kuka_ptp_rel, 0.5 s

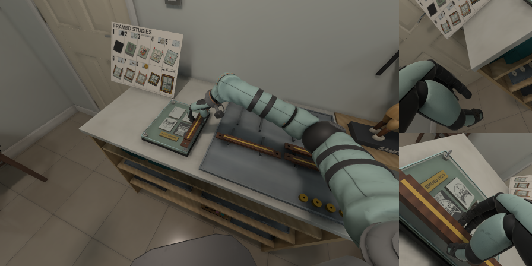R joints 62 45 -46 88 95 -75 11, 567 -105 72, -1 0 -100, 56 83 0, 23, tips 13 21 104, 20 56 105, 5 56 105. L joints 23 122 -31 112 130 -34 1, 436 443 177, 0 0 -100, -97 25 0, 11, tips 13 -23 104, 13 -56 105, 6 -36 62. Torso joints 241. Base. Head -12 42. Camera 140 -15 513, 63 -15 -76, -20 -98 3

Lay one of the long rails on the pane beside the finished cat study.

R: PTP_REL {A1 -1.69, A2 -0.60, A3 0.25, A4 -0.02, A5 -1.82, A6 2.15, A7 -1.36}
R: GRIP(8.0)
L: GRIP(10.3)
